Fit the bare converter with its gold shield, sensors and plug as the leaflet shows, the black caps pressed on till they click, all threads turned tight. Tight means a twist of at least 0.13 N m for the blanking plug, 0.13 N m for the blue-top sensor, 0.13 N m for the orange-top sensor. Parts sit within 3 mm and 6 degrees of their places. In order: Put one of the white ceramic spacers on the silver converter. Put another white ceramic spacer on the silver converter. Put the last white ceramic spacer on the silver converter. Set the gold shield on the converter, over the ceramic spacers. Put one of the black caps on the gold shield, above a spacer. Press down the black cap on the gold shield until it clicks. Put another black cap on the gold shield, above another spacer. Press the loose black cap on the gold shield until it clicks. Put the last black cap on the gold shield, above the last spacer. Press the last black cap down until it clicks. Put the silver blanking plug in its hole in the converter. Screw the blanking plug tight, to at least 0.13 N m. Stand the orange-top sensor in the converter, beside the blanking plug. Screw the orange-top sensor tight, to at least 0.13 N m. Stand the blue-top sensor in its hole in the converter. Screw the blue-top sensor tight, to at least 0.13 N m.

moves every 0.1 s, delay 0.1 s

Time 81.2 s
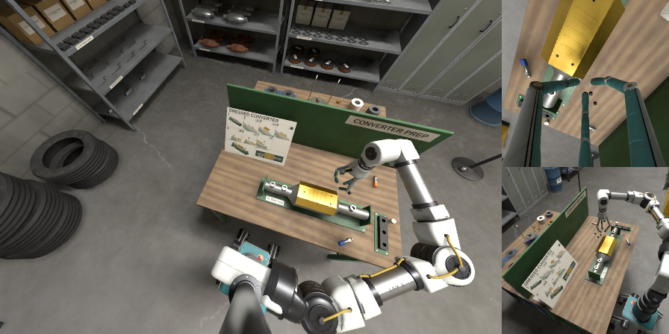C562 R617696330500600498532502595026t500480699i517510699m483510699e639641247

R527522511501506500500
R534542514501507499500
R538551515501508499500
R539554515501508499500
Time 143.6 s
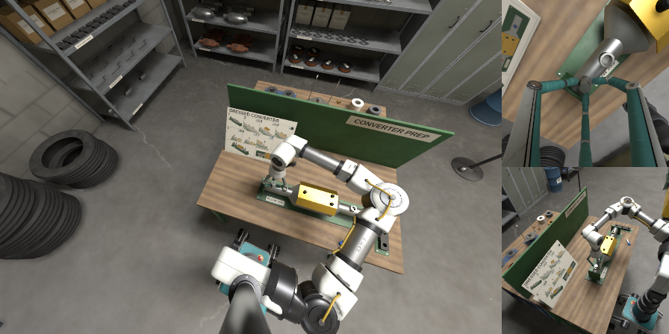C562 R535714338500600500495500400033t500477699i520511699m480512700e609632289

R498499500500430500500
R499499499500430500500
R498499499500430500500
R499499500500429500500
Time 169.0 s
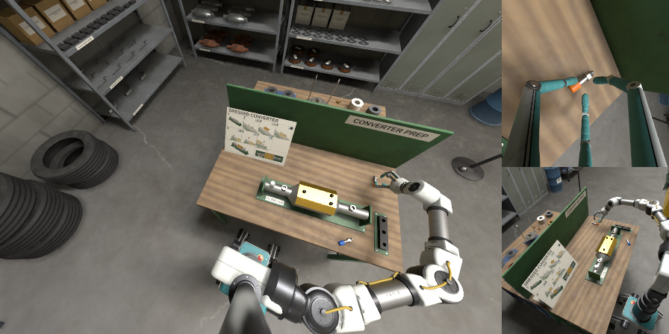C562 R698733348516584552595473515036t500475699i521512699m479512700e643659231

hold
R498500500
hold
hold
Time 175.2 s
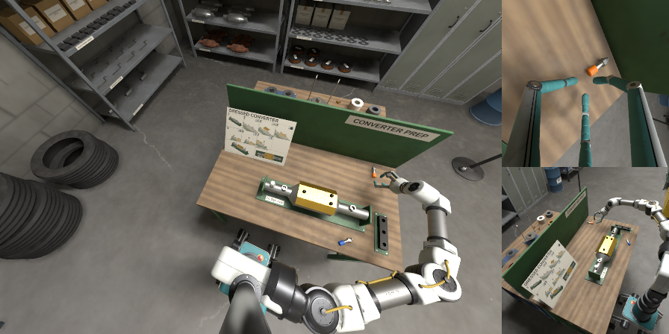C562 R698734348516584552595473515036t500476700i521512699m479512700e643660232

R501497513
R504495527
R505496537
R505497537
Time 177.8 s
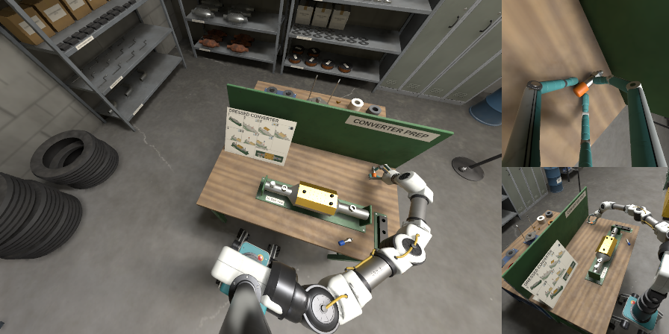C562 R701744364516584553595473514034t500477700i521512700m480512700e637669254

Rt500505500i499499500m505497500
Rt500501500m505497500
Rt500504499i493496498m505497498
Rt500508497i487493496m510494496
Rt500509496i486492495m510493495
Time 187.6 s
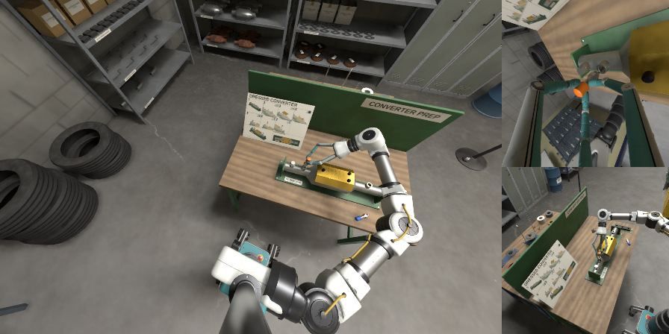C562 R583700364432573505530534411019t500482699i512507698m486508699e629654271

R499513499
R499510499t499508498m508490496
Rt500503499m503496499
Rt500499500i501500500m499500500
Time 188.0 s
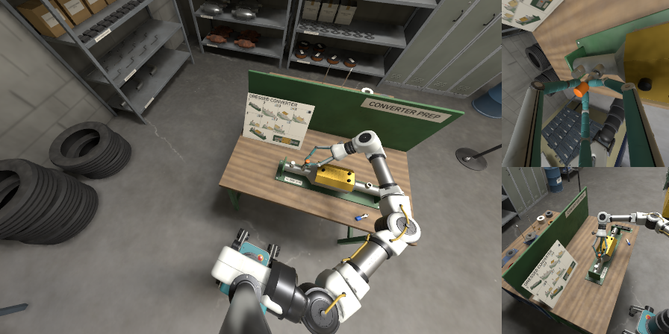C562 R583705364432574505530534411019t500482699i512507698m486508699e629656271

Rt500499500i501501500m499500500
Rt500499500i502501500m498500500
Rt500498500i503502500m498501500
Rt500494500i507504501m494503500
Ri507504501
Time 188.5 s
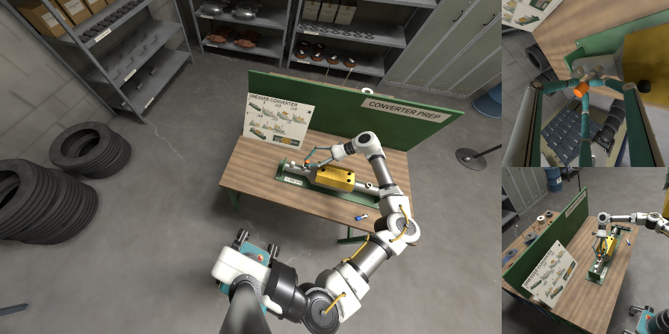C562 R584706364432574505530534411024t500480699i514508698m483510700e629656270

Rt500498501
Ri503502500
Rt500500501
Rt500499500
hold
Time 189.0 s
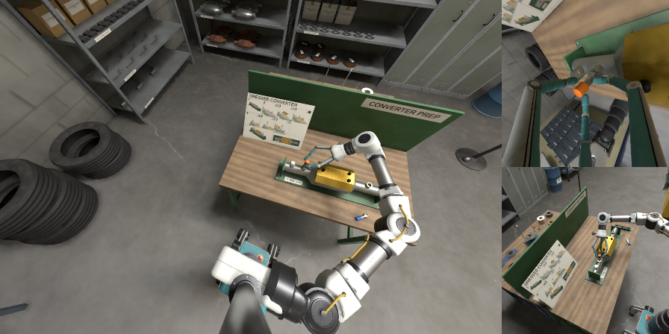C562 R584706364432574505530534411038t500474700i522513699m478513700e629656270

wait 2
R497498499500501494500
R495496499499500488500
R493493500499500482500
R492492500498500479500
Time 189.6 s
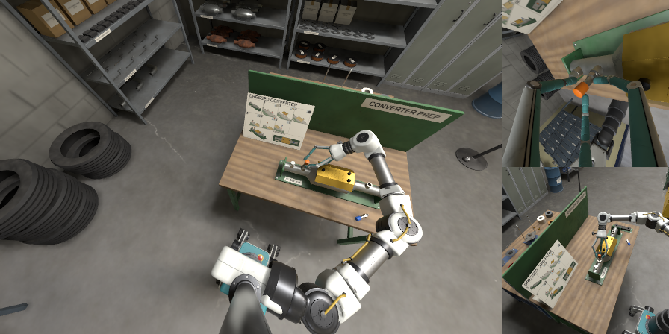C562 R583706364438578505532531410038t500474700i522513699m478513700e629654270

R492492500498500477500
R492493500499500476500
R492493500499500475500e486465511
R491493500499500475500
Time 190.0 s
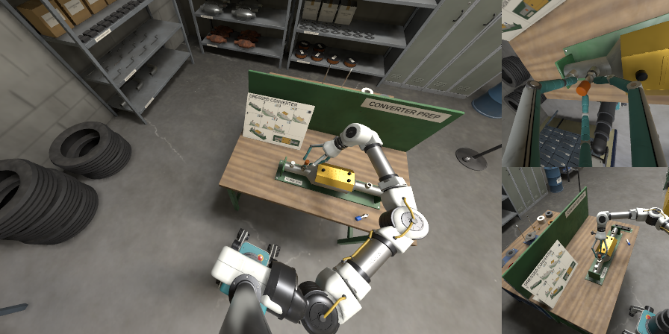C562 R583705364460591503539520410038t500474700i522513699m478513700e627645273

R491493500498500475500
R492493500498500477500
R494494500499500481500
R495496500499500485500
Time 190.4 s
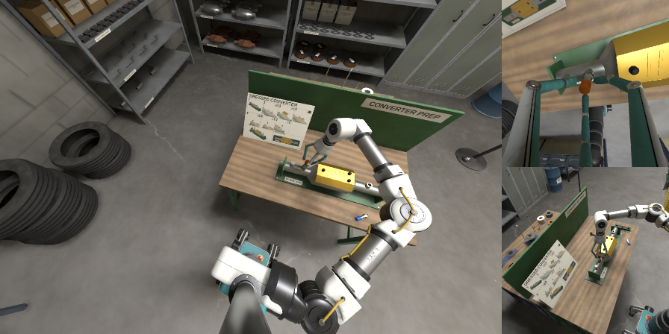C562 R582703364485599501542507410038t500474700i522513699m478513700e621633278

R496497499500500489500
R497498499500500493500
R497498499500500495500
R498498499
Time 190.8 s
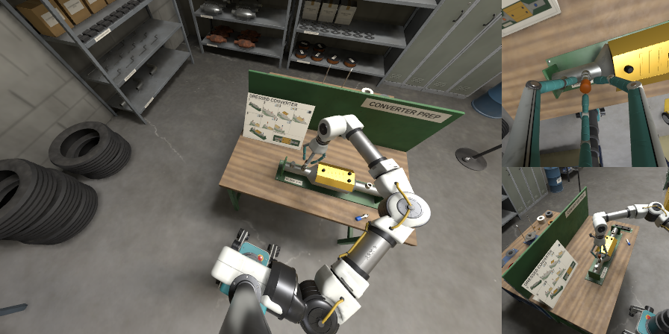C562 R582703364497600501543502410038t500474700i522513699m478513700e617628280

R498498499500500498500
hold
R498499500500500499500
hold
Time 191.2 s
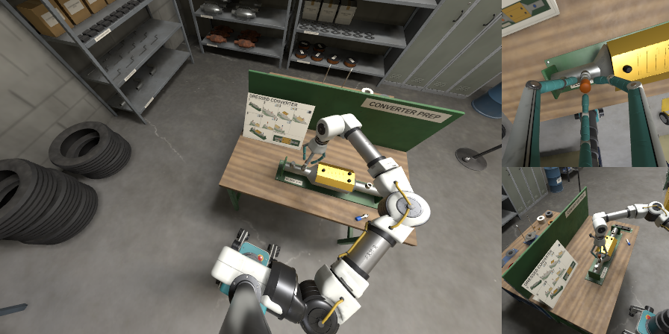C562 R582702364500600500543501410038t500474700i522513699m478513700e616627281

hold
hold
R499499499
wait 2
R499498499
Rt500506500i496498501m504497500
hold
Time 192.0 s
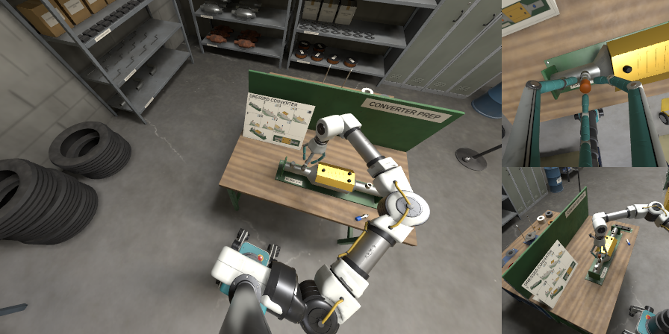C562 R582702364500600500543500410038t500475700i522513699m478513700e616627281

Rt500506500i496497500m504497500
Rt500506500i495497500m505498500
Rt500506500i495497500m505498500
Rt500502500i495497500m505498500
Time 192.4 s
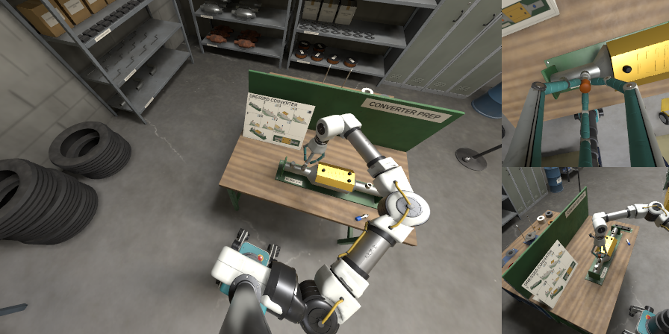C562 R582702364500600500543500410022t500483700i516509700m485509700e616627281

Ri495497499m504497500
Rt500506498i494497498m505497498
Rt500511496i490494496m509494496
Rt500514495i486492494m514492494
Ri486491494
R499501499
R499501499500511500500
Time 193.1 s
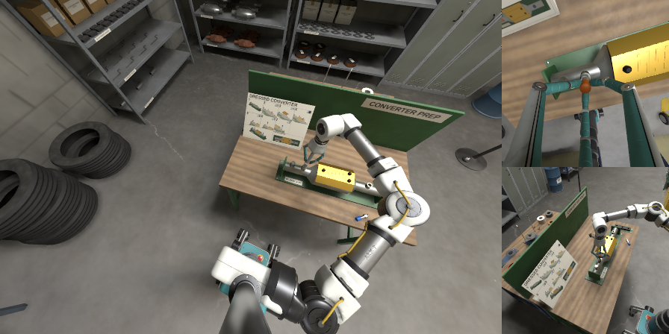C562 R582702364500600500543500410018t500485699i513508700m487508699e616627281

R499501499500532500500
R499501499500550500500
R499501499500562500500e497494501
R499501499500566500500
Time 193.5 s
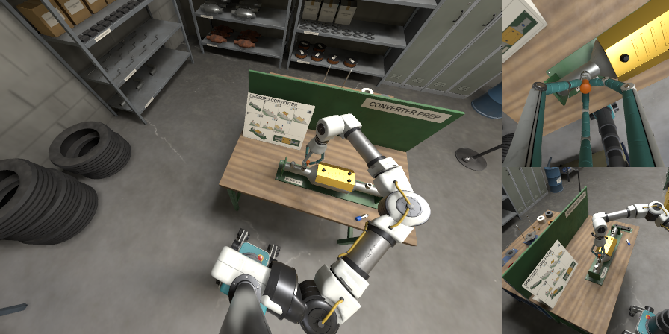C562 R582703364500600500509500400017t500485699i513507699m488508699e616627281

R499501499500568499500m512490495
R499501499500568500500
R499501499500568500500
R499500499500568500500e496492500
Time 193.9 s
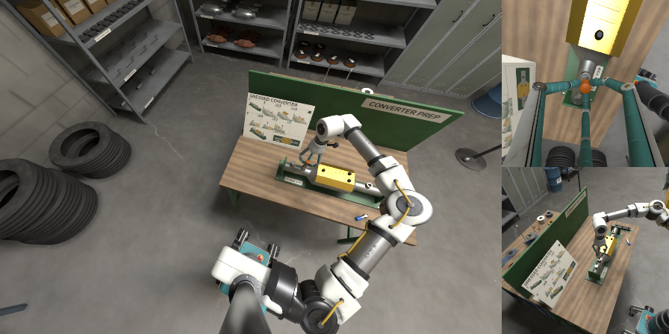C562 R583703364500600501438500422017t500485699i513507699m487508699e615624281

R499500499500568500500
R499500499500568500500
R499500499500568500500
R499501499500568500500e494490501
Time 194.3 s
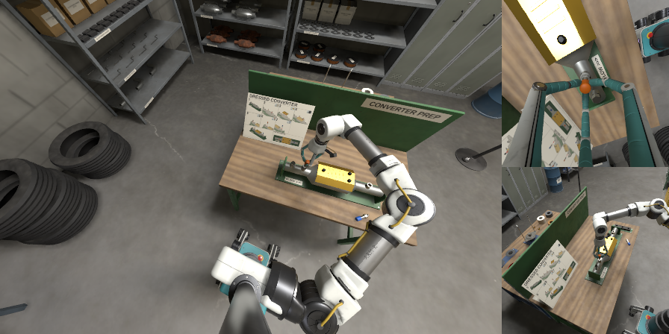C562 R582702364500600501401500486017t500485699i513508699m487508699e614621280

R499500499500568500500
R499500499500568500500
R499500499500568500500
R499500499500557500500
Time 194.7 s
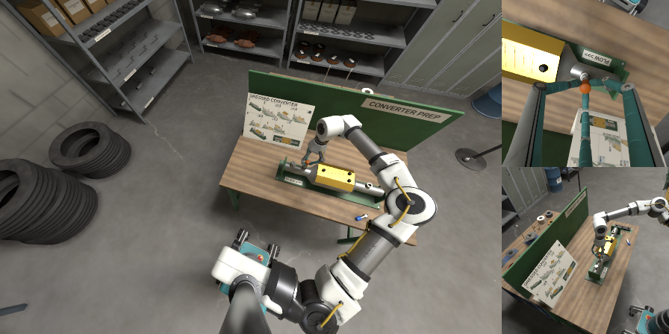C562 R583703364500600501419500558017t500485699i513508699m487508699e612617280

R499500499500536500500
hold
R499500499500506500500
hold
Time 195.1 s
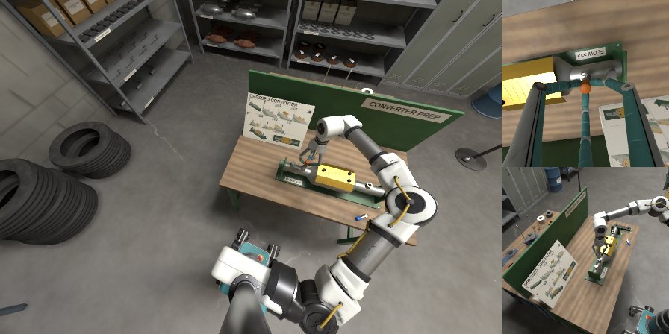C562 R583703364500600501449499586017t500485699i513508699m487508699e611615280

Rt500511497m512489495
hold
R499500499500498500500t500509498i489494496m509492496
R499499499500492500500t500503499i496498499m503497499
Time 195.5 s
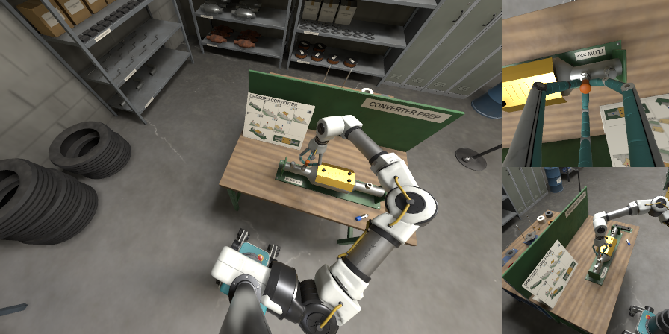C562 R583703364500600501450499586018t500485699i513508699m487508699e611615280

R499498499500482500500t500500499i501500500m500501500
R499498499500464499500t500499500i501500500m499501500
R499498500500448499500t500498500i502500500m499501500
R498498500500436500500t500497500i502500500m499501500
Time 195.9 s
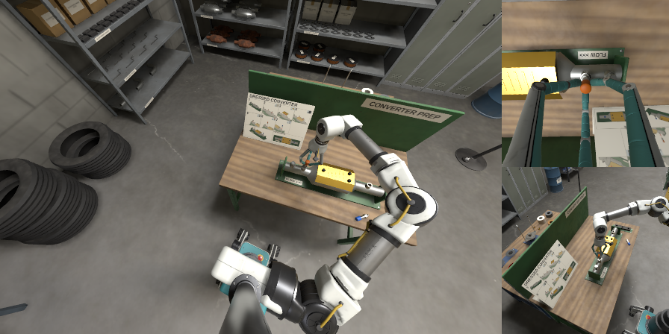C562 R583703364500600501430500571021t500484699i515509700m485509700e611616280

R498498500499431500500t500495500i505502500m496503500e504511502
R499498499500430500500t500495500m496502500
R499498499500429500500m497501500
R498498499500429500500
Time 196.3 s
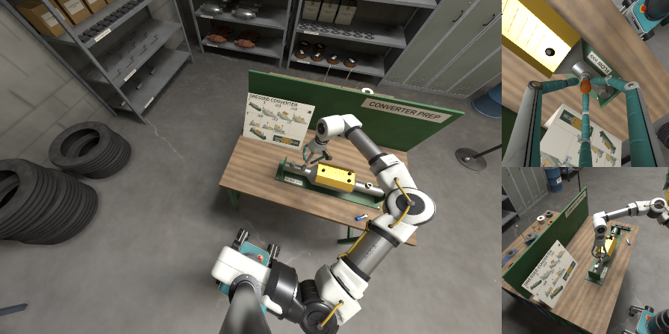C562 R583702364500600500400500503032t500478699i520511700m481512700e613619280

R498499500500429500500m499500500
R498499500500429500500
R499499500500429500500
R499499499500429500500e503510502
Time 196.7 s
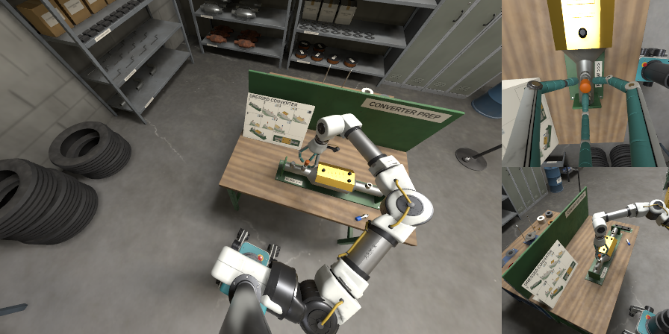C562 R582702364500600500429500430033t500477699i520511700m480511700e614623281

R499499499500429500500
R498499499500429500500
R498499499500429500500
R499499499500429500500
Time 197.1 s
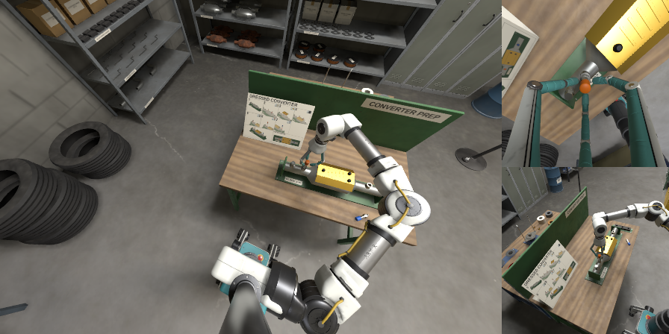C562 R582703364500600500501500400033t500477699i520511700m480511700e616626281

R499499500501429500500e502507501
R498499499500429500500
R498498499500429500500
R498498499500429500500
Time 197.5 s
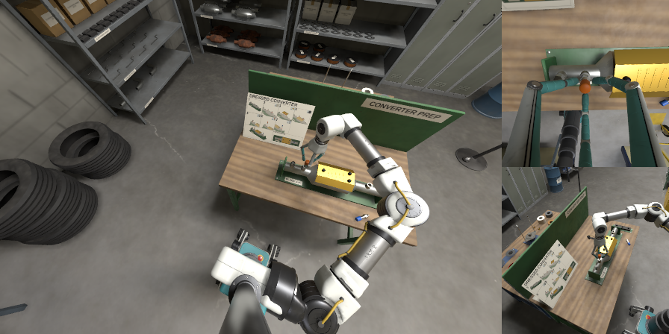C562 R582702364500600500572500431033t500477699i520511700m480512700e616628281

R499499499500429500500
R499499500500429500500
R499499500500429500500e501505501
R498499499500429500500
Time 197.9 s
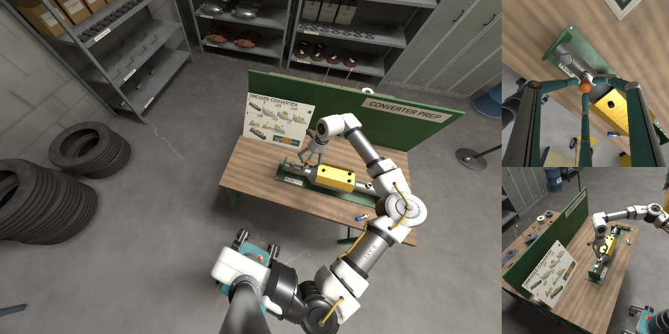C562 R582702364500600500600500504033t500477699i520511700m480511700e617630281

R499499499500429500500
R499500499500429500500
R499500500500429500500t500502500i497498500m503498500
R499499500500429500500t500505500i495497500m505497500
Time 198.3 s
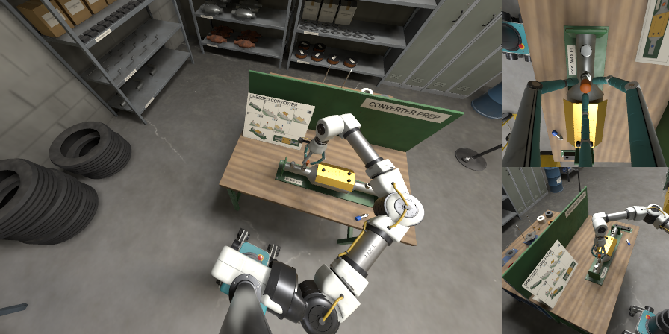C562 R583703364500600500567500574033t500477699i520511700m480511700e618633282

R498498499500432500500i495497500
R498498499499451500500t500504500i495497500m505497500
R498499500500472500500t500504500i495497500m505497500
Rt500504500i499499499m501500499
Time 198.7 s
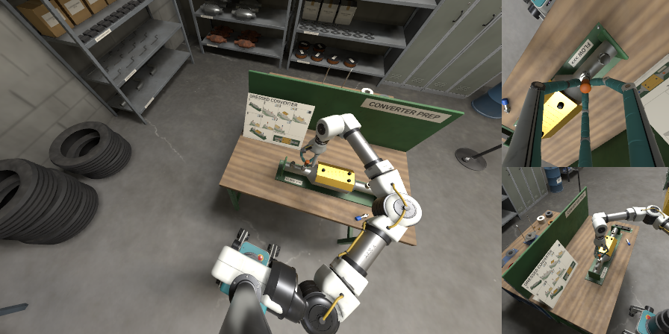C562 R583703364500600500505500600021t500483699i515509700m486508700e618635282

R499499499t500502499i496497498m504499498
R499499499t500506498i491494497m510496497
Rt500509497i486491495m515492495
R499498499500513499500t500510496i484491494m516492494
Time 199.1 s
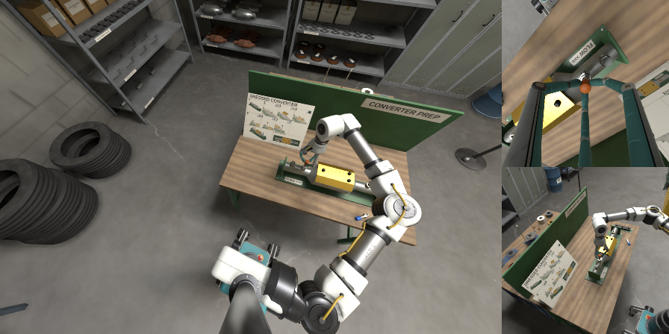C562 R583703364500600500499500600019t500484699i514508700m486507699e618636282

R499498499500535499500i485491494e499496500
R498498499500555500500
R498498499500567500500m514491495
R498498499500571500500t500510497i484493494e499493499
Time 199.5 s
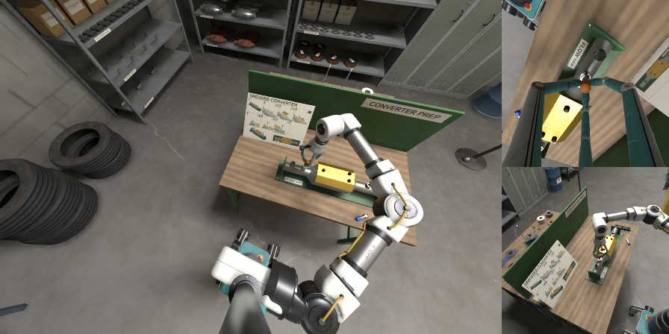C562 R582702364500600500538500593018t500485698i514507700m488508699e618634282

R498498499500573500500
R498498499500574500500
R498498499500574500500
R499498500500574500500
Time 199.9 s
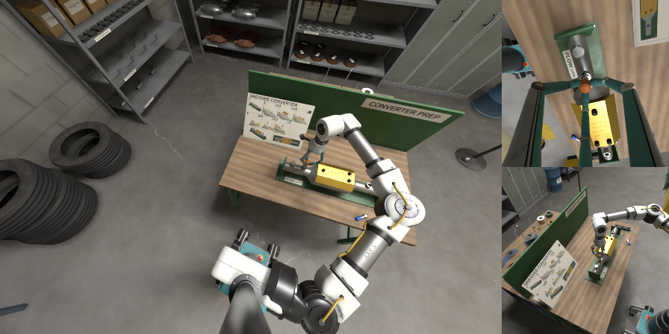C562 R582703364500600500594500535018t500485698i514507700m487508699e617632282

R499498500500574499500
R499498499500574499500e497492500
R499498499500574499500
R499498499501574500500
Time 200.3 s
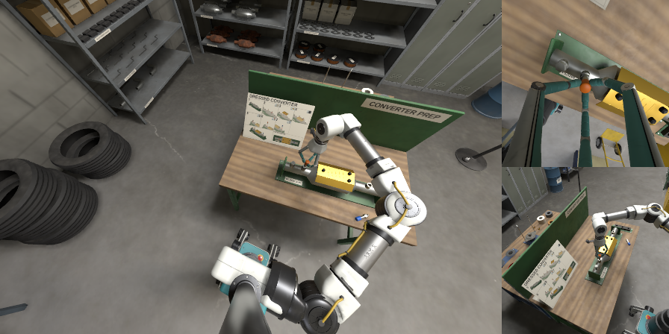C562 R582702364500600500589500455018t500484699i514507700m487507699e616630282

R499498500501574500500
R499498499501574500500
R499498500500574500500e497491499
R499498500500574500500
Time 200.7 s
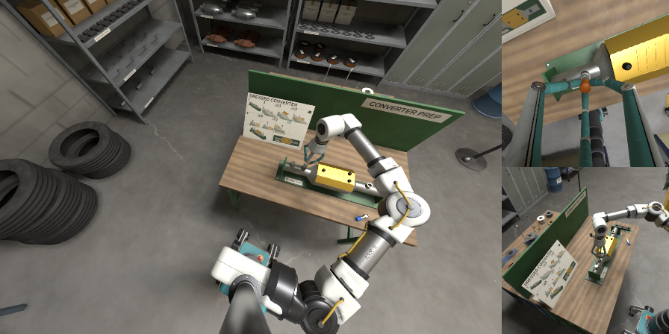C562 R582702364500600500526500404018t500484699i513507700m487507700e616627281

R499498499500574499500t500508498i486494495m512492495
R499498499500574499500t500507498i488495496m511493496
R499498499500574499500t500506498i489495496m510494496
R499498499500574500500
